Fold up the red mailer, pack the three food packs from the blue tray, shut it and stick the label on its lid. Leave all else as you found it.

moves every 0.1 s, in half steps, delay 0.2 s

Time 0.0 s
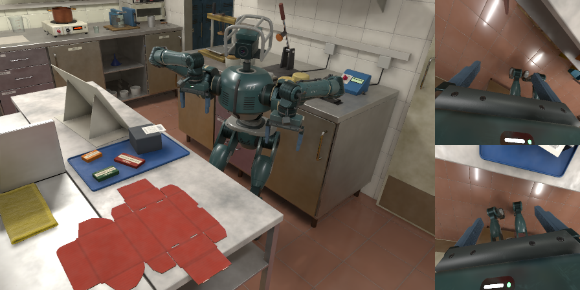C531 R478657588500600500410500543110e432615645 L566663524500600501409499542110e621620574

hold
R500496500 L500496500
R500482500e500484500 L500484500e500484500
R500466500e500466500 L500466500e500466500
R500454500e500454500 L500452500e500454500
R500446500e502452499 L500444500e498452501
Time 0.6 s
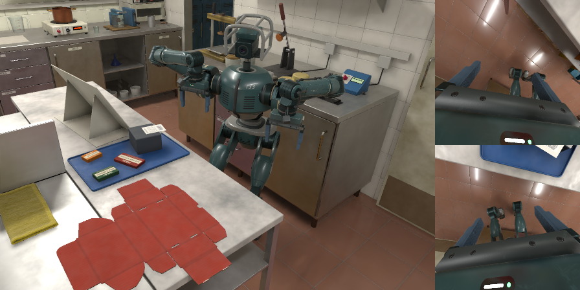C531 R478654588500600500410500543110e433614645 L566661524500600501409499542110e621619574

R500448500e502454499 L500450500e498454501
R500454500e500456500 L500454500e500456500
R500458500e500456500 L500458500e500456500
R500460500e500458500 L500460500e500458500
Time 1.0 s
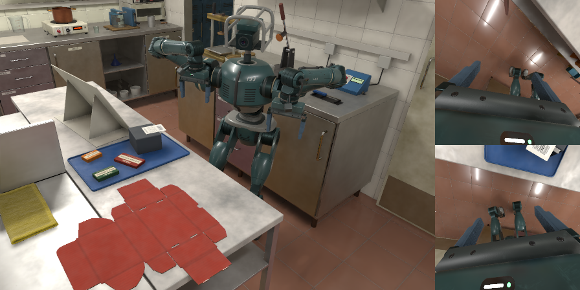C531 R478643588500600500410500543110e433604645 L566650524500600501409499542110e620609574

R500462500e500460500 L500462500e500460500
R500466500e498460501 L500466500e502462499
R500478500e496468500 L500478500e504468499
hold
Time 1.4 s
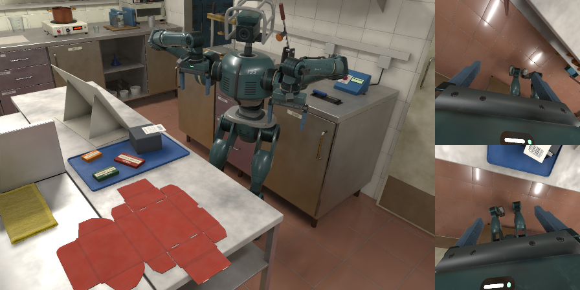C531 R478636588500600500410500543110e433595645 L566642524500600501409499542110e620600574

hold
hold
hold
hold
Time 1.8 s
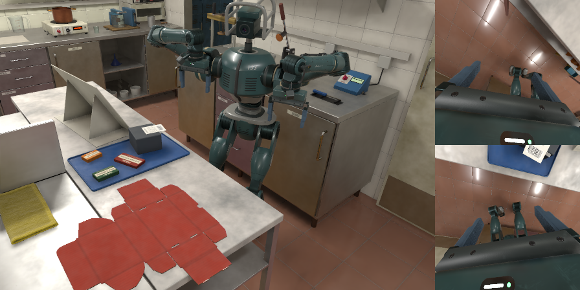C531 R478633588500600500410500543110e432591645 L566640524500600501409499542110e621596574

E496507
E482530
E462562
E444590
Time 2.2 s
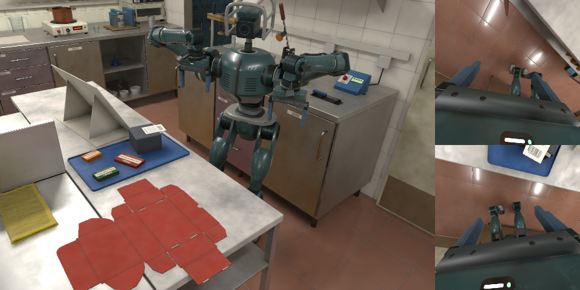C531 R478633588500600500410500543110e432591645 L566639524500600501409499542110e621596574

E437601
E444590
E462561
hold
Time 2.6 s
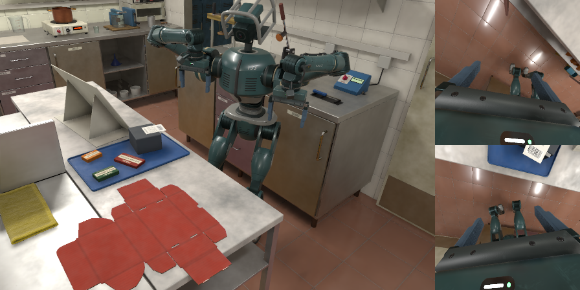C531 R478633588500600500410500543110e432591645 L566639524500600501409499542110e621596574

hold
hold
hold
hold
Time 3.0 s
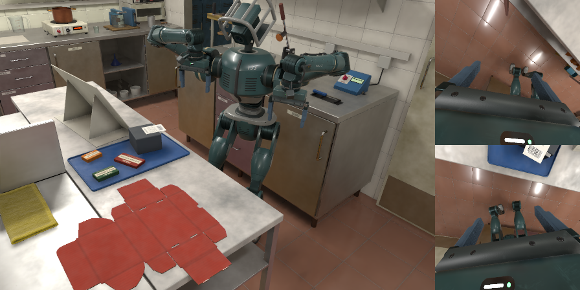C531 R478633588500600500410500543110e432591645 L566639524500600501409499542110e621596574

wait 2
B501501499
B503504498
B505507496
B507510494
B509513492
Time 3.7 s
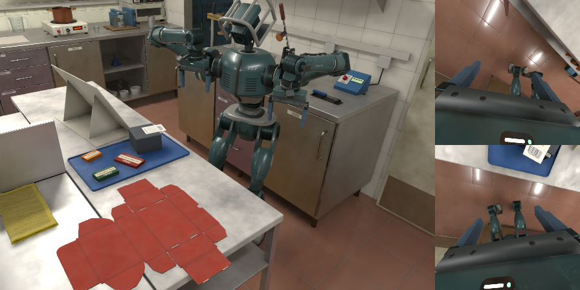C531 R478633587500600500410500543110e433591645 L566639523500600501410499543110e621596573

B511516491
B513519489
B515522487
B517524486
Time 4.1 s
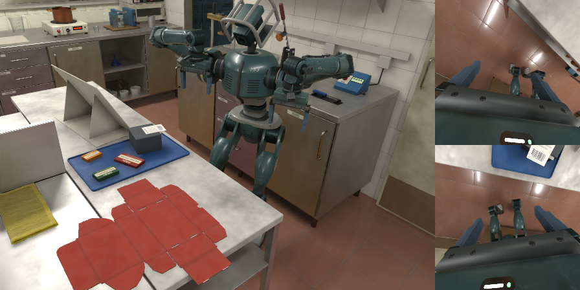C531 R480633582500600500411500546110e435591642 L566639516500600501411499545110e622596566

B519526484
B520528483
B521530482
B523533481
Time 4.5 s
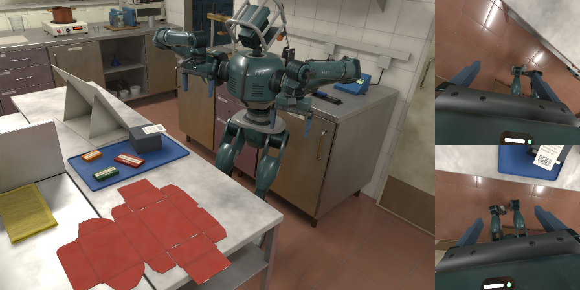C531 R482633575500600500413500549110e440591635 L566639506500600501412499548110e624596552

B524534480
B526536478
B527537478
R500500500 B527537477
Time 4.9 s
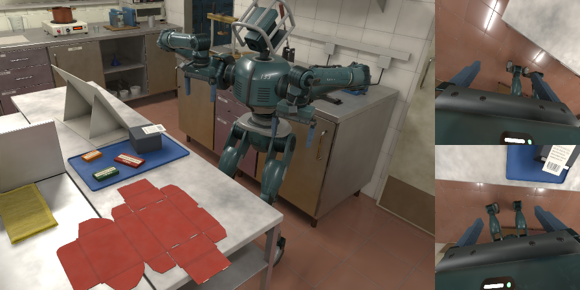C531 R485633563500600500416500554110e446591626 L565639488500600501416499554110e625596533

B528538477
B528539477
B529540476
B529540476
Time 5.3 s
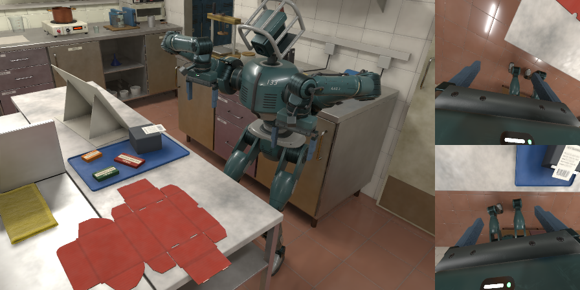C531 R487633551500600500420500559110e453591616 L562639471500600501419499559110e625596510

B529540476
B528540476
B528539476
B527538477
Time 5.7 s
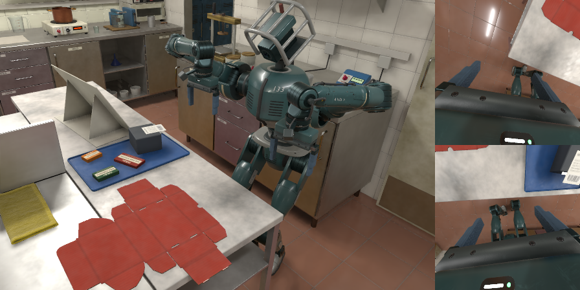C531 R489633536500600500424500565110e459591604 L558639452500600501423499564110e623596486

B526537478
B526536479
B525534480
B524533480
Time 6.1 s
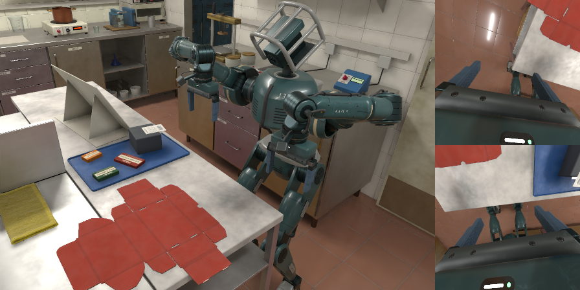C531 R489633521500600500429500571110e465591592 L551639432500600501429499570110e620596463

B522531481
B520529483
B518526484
B517524485
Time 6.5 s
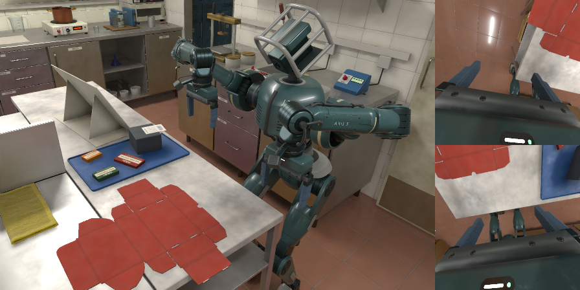C531 R489633509500600500433500575110e468591581 L546639416500600501433499574110e616596443

B516522487
B514520489
B512517490
B510514491
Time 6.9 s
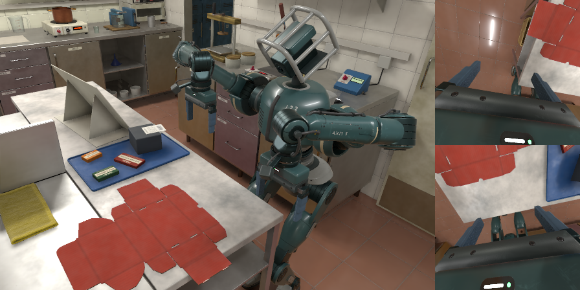C531 R488633501500600500437500577110e471591573 L541639406500600501436499577110e612596429

B508511493
B505508495
B503505497
hold
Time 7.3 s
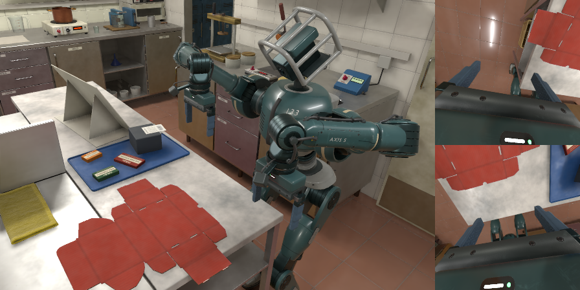C531 R487633496500600500438500579110e472591568 L538639400500600501438499578110e609596421

hold
hold
hold
L494502499499502502500
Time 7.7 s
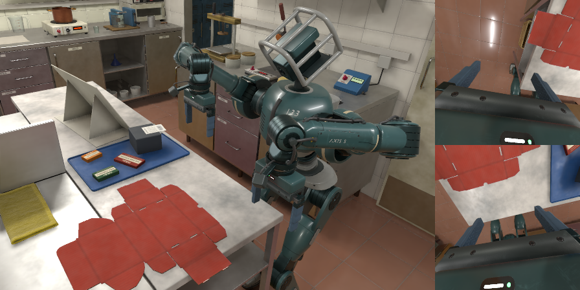C531 R487633496500600500439500579110e472591567 L538639399500600501438499578110e609596419

L485502500498506505500
L474504499494508508500
L465506500493512512500
L454506501491516516500
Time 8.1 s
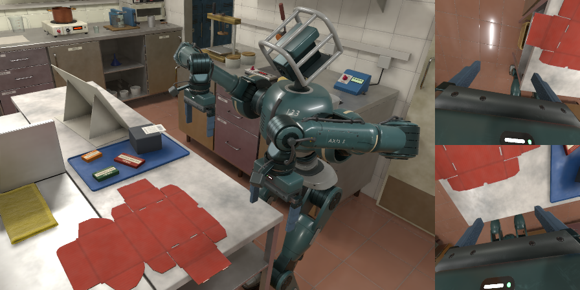C531 R487633496500600500439500579110e472591568 L536640399497600500440499580110e608596419

L443506501489520519500e488514493
L432504505485524524500e486518492
L422502507483528528500e486518492
L414496512482530531500e482518492
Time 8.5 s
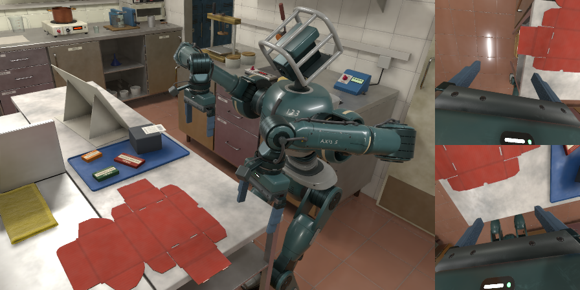C531 R488633496500600500439500579110e472591567 L527641399487599494449498586110e606598418

L404490519479534537500e482522490
L399482526478538541500e482526490
L397472531476540544500e482528490
L397462536473542547500e484528491
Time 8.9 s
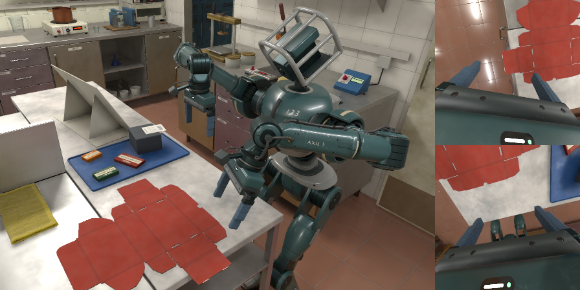C531 R487633496500600500439500579110e472591567 L506640402459590486473502596110e602602416

L398450543467546551500e484530491
L406438544459546554500e487534490
L416428542449546556500e489536491
L432422536437546558500e495534491
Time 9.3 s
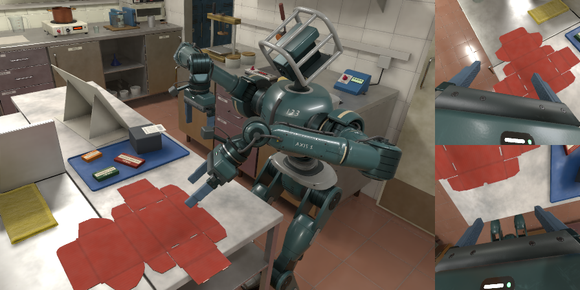C531 R487633496500600500439500579110e472591567 L487632409431571487497516599110e598607415

L451420531423544556500e501530492
L472428525412538551500e508524492
L487442520402532544500
L498462519397526536500
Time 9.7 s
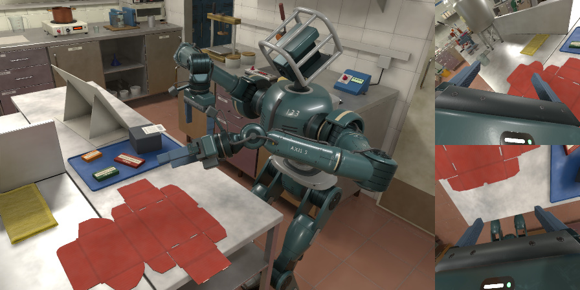C531 R487633496500600500439500579110e472591567 L471615417404527492513567573110e597614413

L506480522392524531500
L514498528392522527500
L520512535389522523500
L523526543388524521500
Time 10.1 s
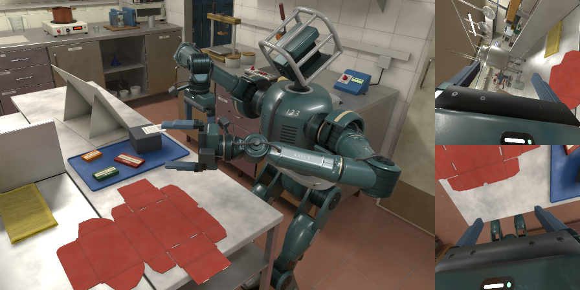C531 R487633496500600500439500579110e472591567 L471608422400499503499600503110e599618412

L526538551389528519500
L531548559389534519500
L536556566389540519500e513500499
L540562568391544520500
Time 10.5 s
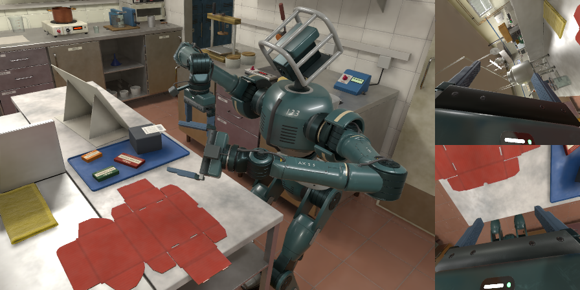C531 R487633496500600500439500579110e472591567 L477614432404495527478569431110e603619411

L543568567391550520500
L546566560393554519500
L550566550394558517500
L553566534400560515500e489484504
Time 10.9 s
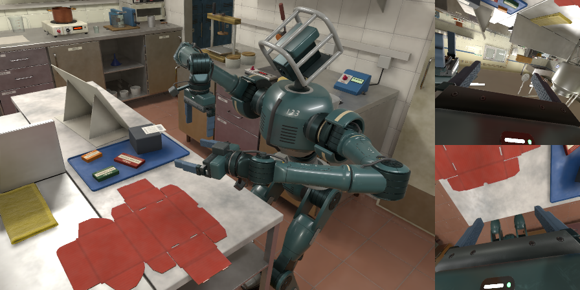C531 R487633496500600500439500579110e472591567 L485627446418515555444497417110e605619411

L552562516403562512500e485484504
L548556495407560507500e482480505
L547548477411558503500e482476507
L543538462418552497500e483476508
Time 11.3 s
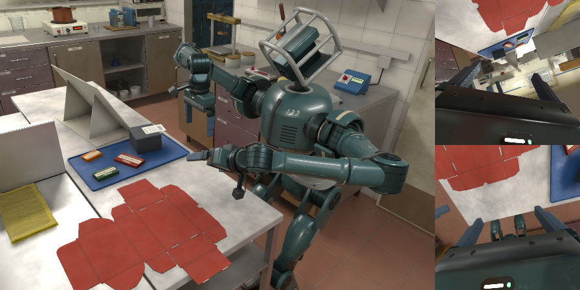C531 R487633496500600500439500579110e472591568 L497641452441552562421445472110e604615412

L539528452426546494500e483478508
L535516445434542491500e485478509
L533508440439536489500e488480508
L530498441445532487500e488480508
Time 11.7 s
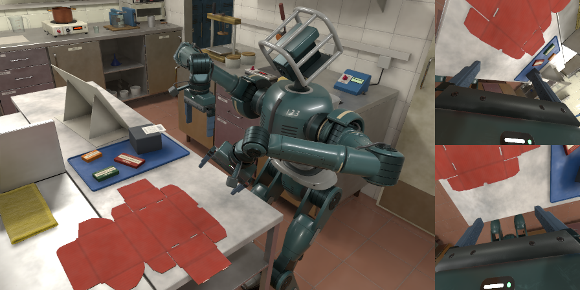C531 R487633496500600500439500579110e472591567 L506648444463584540422449535110e600611413

L527492444453526488500e490482507
L524488450458522486500e490484507
L522486455464516487500e490486507
L517484462470512489500e493488506
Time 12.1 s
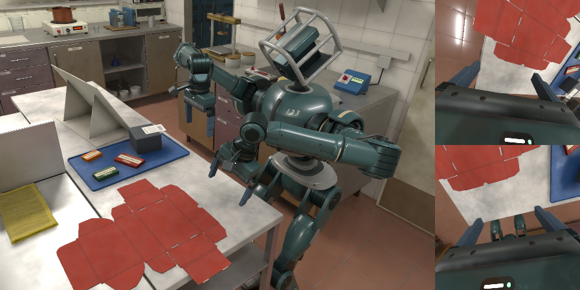C531 R488633496500600500439500579110e472591567 L511648433475596515429472565110e598607415

L514484467475510491500e496490505
L510488476484508493500e494494504
L506492485489504495500
L503496493493502497500
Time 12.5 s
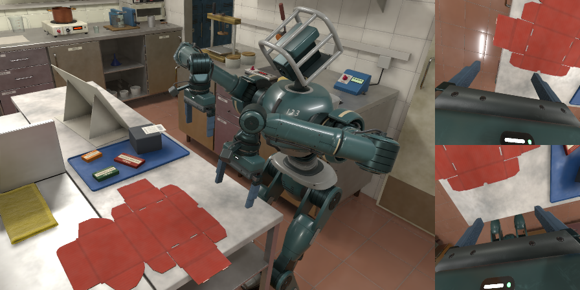C531 R488633496500600500439500579110e472591568 L516644423485599493436496577110e597604416

hold
hold
R481516489499500502460 L489512495500500500460
R461532480496500505460 L474524491499500502460
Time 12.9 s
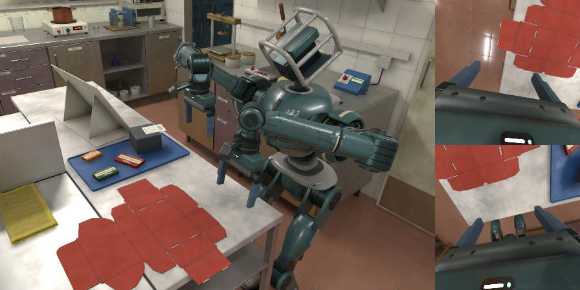C531 R487633496500600500439500579110e472591567 L516643422486598489437500578110e596603416

R439548469495500507460 L458536486498500504460
R428556464494500508460 L452542485498500504460
R426560461492498508460 L450544485498500504460
R424560460492498509460e488528484 L448544484497500503460
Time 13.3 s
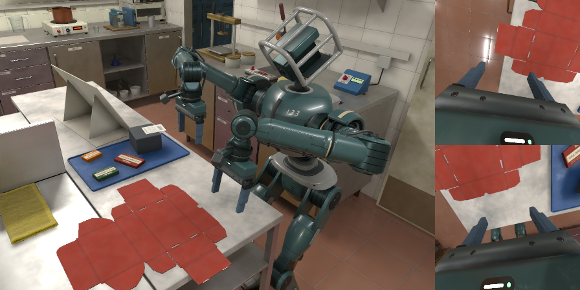C531 R478640491496600498439500579086e471594566 L510649420485598488437500578087e592605416

R424562460493500510460e491528481 L448544484497500503460
R424560460493500510460e492532474 L450544485497500503460
R424560460492498509460e491536476 L448546484498500505460
R424560460492498509460e493536477 L447544486498500505460
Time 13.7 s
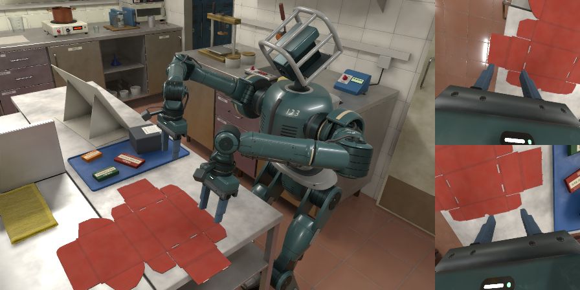C531 R464652484491599493438500579054e468601562 L500657417484598486437500578055e584609417

R424560460492500509464e496536470 L450544485496500505463
R424560458492500509500 L450544485
R426558459492498509500 L448544484498500504500
R426560461492498509500 L446548483498500505500
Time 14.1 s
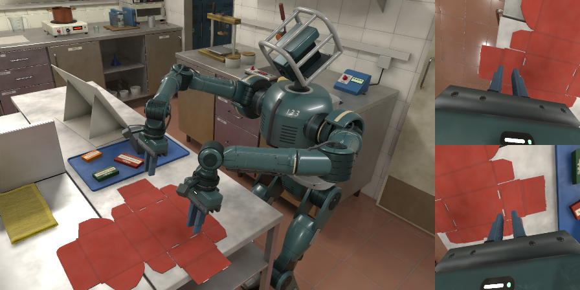C531 R446666475484598487438500578014e466609556 L488668413481597484437500578015e575614420

R431564463494500508500 L445560480496500505500
R439570465494500508500 L445572480
R461572474 L461574485
R480566487 L480566491499500502500
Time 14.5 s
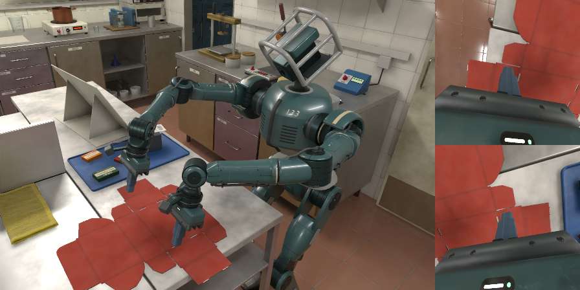C531 R431680467479596483437500578000e467619547 L477680409478596482437500578000e565621424

R494546493 L493546495
R499526497 L498526499
L500510500
hold
